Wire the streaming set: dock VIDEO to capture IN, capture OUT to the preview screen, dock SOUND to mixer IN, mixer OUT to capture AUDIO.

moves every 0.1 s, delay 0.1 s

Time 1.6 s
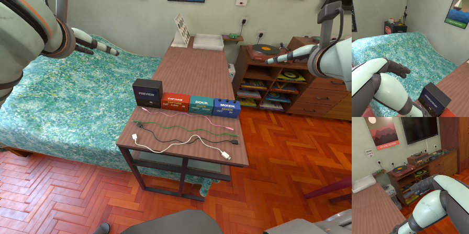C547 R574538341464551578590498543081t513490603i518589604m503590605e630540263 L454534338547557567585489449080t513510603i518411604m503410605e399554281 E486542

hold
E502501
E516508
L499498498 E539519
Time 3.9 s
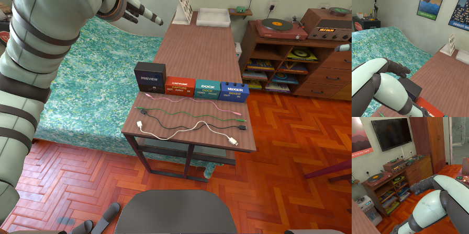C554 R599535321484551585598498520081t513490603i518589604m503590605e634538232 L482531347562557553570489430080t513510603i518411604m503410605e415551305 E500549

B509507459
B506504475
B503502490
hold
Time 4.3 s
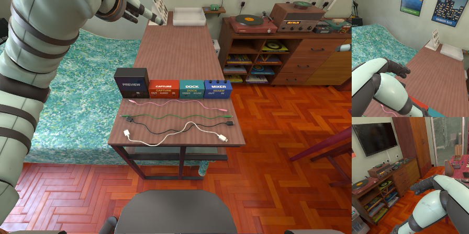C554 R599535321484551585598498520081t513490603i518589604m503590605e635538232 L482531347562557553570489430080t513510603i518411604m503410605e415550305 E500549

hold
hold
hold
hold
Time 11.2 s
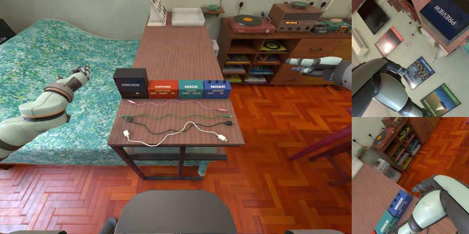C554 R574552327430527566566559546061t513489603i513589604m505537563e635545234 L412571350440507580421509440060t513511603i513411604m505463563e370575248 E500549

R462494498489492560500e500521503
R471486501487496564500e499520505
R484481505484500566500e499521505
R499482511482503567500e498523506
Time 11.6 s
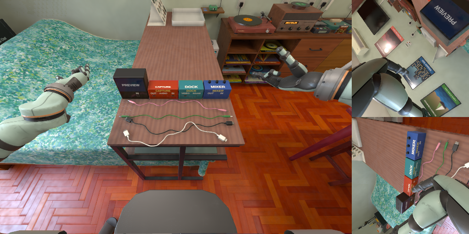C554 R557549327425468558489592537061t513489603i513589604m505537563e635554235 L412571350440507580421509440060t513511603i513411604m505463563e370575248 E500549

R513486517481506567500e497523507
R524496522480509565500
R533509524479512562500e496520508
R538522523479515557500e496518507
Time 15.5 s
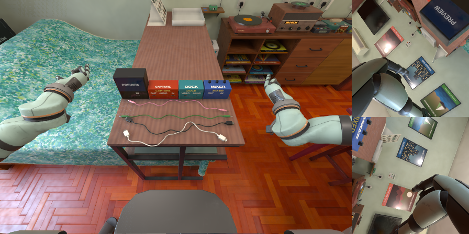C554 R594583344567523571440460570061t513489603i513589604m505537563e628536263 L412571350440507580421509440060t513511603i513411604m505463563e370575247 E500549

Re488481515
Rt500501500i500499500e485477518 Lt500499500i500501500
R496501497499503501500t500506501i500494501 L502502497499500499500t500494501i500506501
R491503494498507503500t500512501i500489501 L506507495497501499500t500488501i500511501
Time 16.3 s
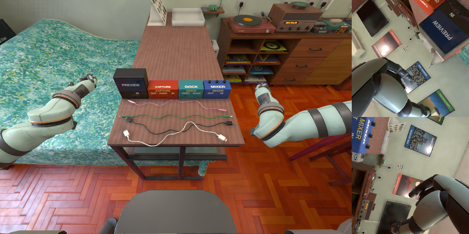C554 R586588340577533555458461582036t513506604i513571605m505537563e618532279 L417579347442516579420508440035t513494604i513429605m505463563e371578248 E500549

R472516486493519507500t500514499i500487499m501500498e481551524 L520524487491502495500t500486499i500513499m501500498
R477514490494512506500t500503500i500497500m501500500e481532519 L515517490493502496500t500497500i500503500m501500500
R480512492495508506500t500503500e459478532 L511512492494501497500t500497500
R488506492497509503500e443446537 L510512493494501497500m500500501
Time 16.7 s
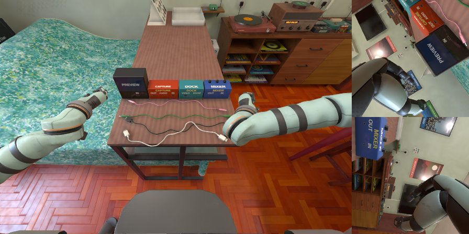C554 R574597334582547532483467593022t513515604i513562605m506537562e610550290 L425589342445530578419506441021t513485604i513438605m506463562e374583248 E500549

R493501493498513502500e450456526 L510513493494501497500
R488505492495517505500e455474518 L513518491491502495500
R482510490492521508500e452481516 L519522489487503493500
R480514489492524509500e459492512 L521527485486503493500e505508505
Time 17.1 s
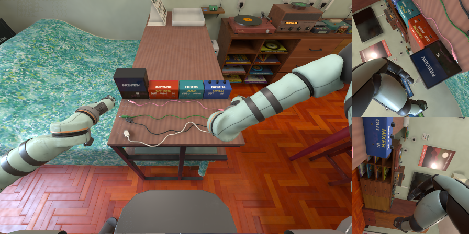C554 R569600331584553512504472596024t513514604i513564605m506537563e588533303 L431598339449543575418504442023t513486605i513436605m505463563e376586249 E500549

R478516489492524510500 L522530483487503493500e507510501
R477519488492523510500 L520529481489502494500
R478528486491523510500e474516507 L518532478491502496500
R481529489493520509500e475513505 L515527479493502497500
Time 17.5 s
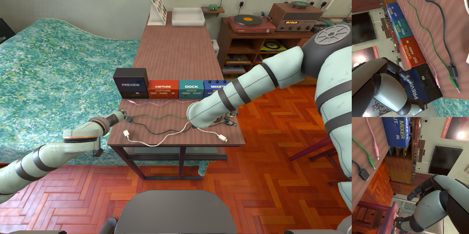C554 R558610325573564476541487590024t513514604i513564605m506537563e572532308 L440612331456560567417501445023t513486605i513436605m505463563e379591249 E500549

R485528491494516508500e478514504 L511522482494501497500
R490523494495512506500 L508516486495501497500
R494516496497508504500 L506510490497501498500
R498508498499505502500 L504505494
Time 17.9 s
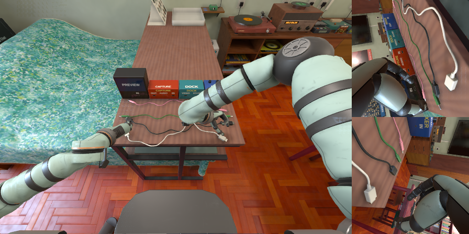C554 R551621321559567455561499579024t513514604i513564605m506537563e563538310 L444622324460567563416500446023t513486605i513436605m505463563e381596244 E500549

hold
hold
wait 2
R501499499
R502499499
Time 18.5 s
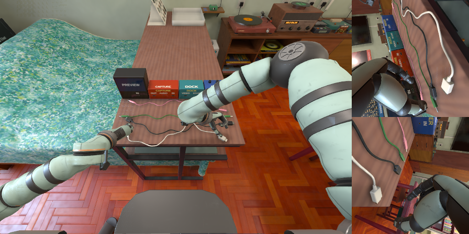C554 R551623321557567453563500577024t513514604i513564605m506537563e562540310 L445623323461568562415500447023t513486605i513436605m505463563e381596243 E500549

L502498499
hold
hold
hold
R502506501 L500505501
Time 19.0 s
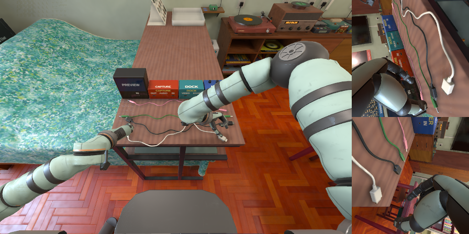C554 R551623321557567453563500577024t513514604i513564605m506537563e563540310 L445623323461568562415500447023t513486605i513436605m505463563e382597243 E500549

R503513502 L499513503
R504519503 L498519504
R504523504 L498523504
R504522503 L498521503
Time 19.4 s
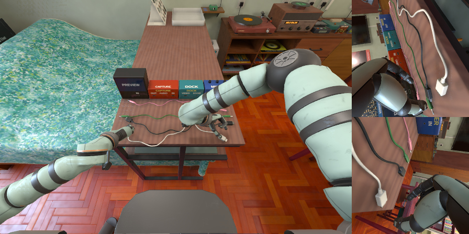C554 R552628322557567453563500577024t513514604i513564605m506537563e562545310 L444628324460567562416500446023t513486605i513436605m505463563e382598242 E500549

R503517501 L499517502
R502513500e502517499 L500513501
R501511500 L501511500
R501510499 L501509499
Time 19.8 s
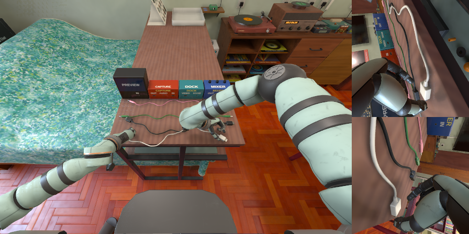C554 R553637323557567453563500577024t513514604i513564605m506537563e563553310 L443637326461568562416500446023t513486605i513436605m505463563e384600241 E500549

R501508499 L500507499
R501504499 L500504499
hold
Ri500501500
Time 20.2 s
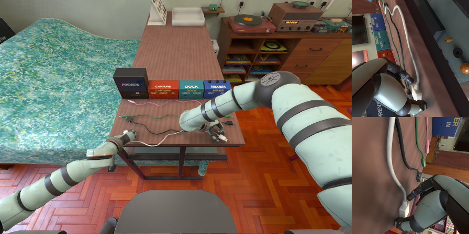C554 R553640323557567453564500577024t512514604i513564605m506537563e562557309 L443640326461567562415500447023t513486604i513436605m505463563e385601240 E500549

Li500499500
Rt501502500i500498500 Lt501497500i500502500
Rt501505500i500496500 Lt501495500i500505500
hold
Ri500495500 Lt500495500i500505500
Rt501505500i500496500 Lt500495500i500505500
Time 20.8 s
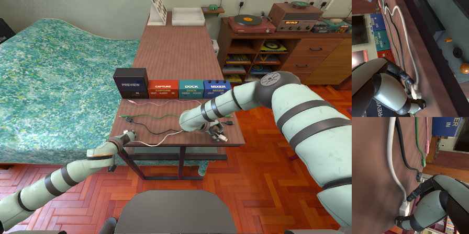C554 R553640323557567453563500577020t512517605i513562605m506537563e562557310 L443640326461568562415500447019t512483605i513439605m505463563e385602240 E500549

Ri500496500 Li500505500
Rt501505500i500495500 Lt501496500i500505500
Rt501505500i500495500 Lt501495500i501506500
Rt500505500i500495500 Lt501495500i501506500
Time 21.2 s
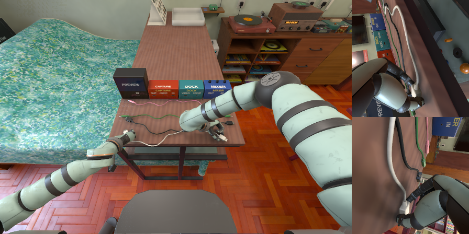C554 R553640323557567453563500577014t512521605i513557605m506537563e562557309 L443641326461568562416500447012t512479605i512443605m505463563e385602240 E500549

Rt500505500i500495500 Lt501495500i501506500
Rt501505500i501495500 Lt500499499i500503499
Rt501504499i501495499m499500499 Lt501495499i501507498m500500499
Rt502509497i502491497m500500497 Lt501490497i502511496m500500497
Rt502512496i502487496 Lt501488497i502512496
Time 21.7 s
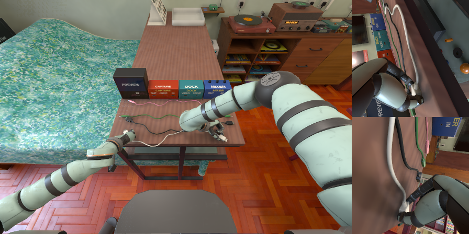C554 R553640323557567453563500577009t512524605i513554606m505537562e562557309 L443640326461568562415500447008t512476605i513446606m505463562e385602240 E500549

Ri502488496m500500497 Lt502487496i502512496m500500497
Rt501513497i502487496m500500497 Lm500500497
hold
Rm500500497 Lt501490497i501510497m500500497
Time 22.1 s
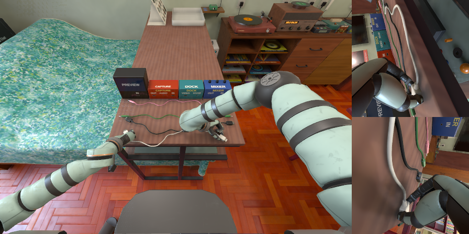C554 R553640323557567453563500577008t512525604i513553605m505537559e562557309 L443640326461568562416500447007t512475604i513447605m506463559e385602240 E500549

Lt501492498i501509498
R501498499t502514496i503485495m500500497 L501498499t501493498i501507498m500500497
R501491499500499500500t502516495i503483494 L501495499t501492498
R501484499500497500500t502514496i502485495m500500498 L501491500t501493498m500500498
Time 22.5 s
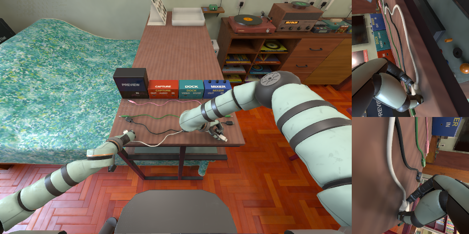C554 R553640323557567453563500577008t512525605i513553606m506537556e562556309 L443640326461568562416500447008t512476604i513447605m506463556e385602240 E500549

R500481499500490500500t501509497i500490497m500500498 L500486499500501500500m500499498
R499482498500483500500t501507498i500492498m500501498 L500483499500502500500
R498485499500478500500e511492499 L502482500500505500500
R496488502500476500500 L504481502500508500500
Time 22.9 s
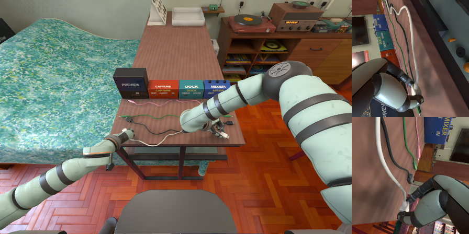C554 R553633323564567462551500586008t512524605i513553606m506537553e564550310 L443636326462568563415500448008t512476604i513447605m506462553e383599241 E500549

R492491506500476500500 L510484507500508500500
R488493510500476500500 L516488513500508500500
R483494515500475500500 L519490517500508500500
R479495519500475500500t501509498i502491497m500500501 L521492518500506500500
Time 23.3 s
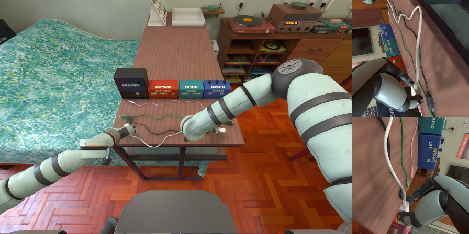C554 R548630328573567491512500599009t512524605i513553606m506538553e569549310 L448629331470568567409500459008t512476604i513447605m506462553e381594251 E500549

R478496521500476500500t501510497i502489496 L521494518500505500500
R479497521500475500500t501512497i502487496 L522495518500506500500
R480497520500475501500t501514496i502486496m500500499 L521495518500506500500
R482498518500475501500t501516495i502485495 L521496517500506500500t501491498
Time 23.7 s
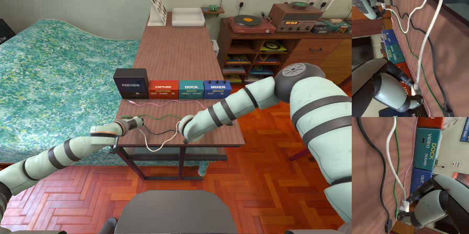C554 R539628337573567515479501598009t512524605i513553605m506538553e571551309 L456628338475568569406500467008t512476604i513447605m506462553e385594259 E500549

R482498517500475500500t502517495i503484494 L521496518500507500500t501492498
R482498517500475501500 L521495518500507500500
R483498518500475501500 L521496518500507500500t501491498i502509498
R483498519500475501500e503488500 L521496518500506499500t500493498i501507498
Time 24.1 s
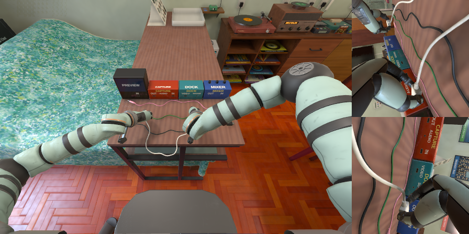C554 R530628346562567540445501584008t512525605i514552605m506538552e574550308 L465627346482568571403500476008t513476604i513447605m506462553e390592270 E500549

R482499520500475501500e501488500 L521495518500506499500t500491498i501509498
R482501521500475501500e501491500 L521496517500506500500t501493498i501507498
R484502521500475501500 L519496518500505500500t501492498i501508498
R487504519500475501500 L518498518500505500500i501507498
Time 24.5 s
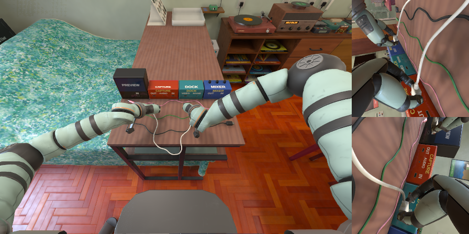C554 R521628356543567560418500557008t512525605i515552605m506538552e575545308 L475625355489568573401500485008t512476604i513447605m506462553e397590280 E500549

R490506518500475501500 L516498516500506500500
R493508515500475500500 L512499515500506500500t501491498i501509497
R496508511499478500500 L509500513500505500500t501493498i501507498
R498507508499481501500 L507501510500505500500
